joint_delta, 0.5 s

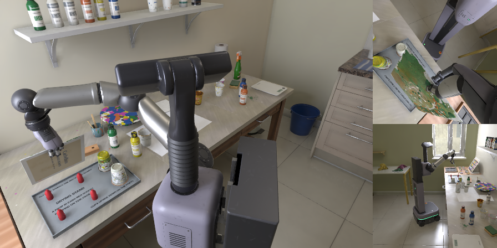R joints 131 17 58 63 -46 -99 -118, 536 -94 278, 46 -28 -84, -78 32 -53, 0, tips 13 32 104, 18 43 105, 3 43 105, -10 40 102. Torso joints 660. Base. Camera -74 379 784, 25 -80 -55, -96 -28 -2

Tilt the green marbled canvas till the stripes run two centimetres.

R493491498483504497506500t501536478i497474484m500495498r501495497 B500500500
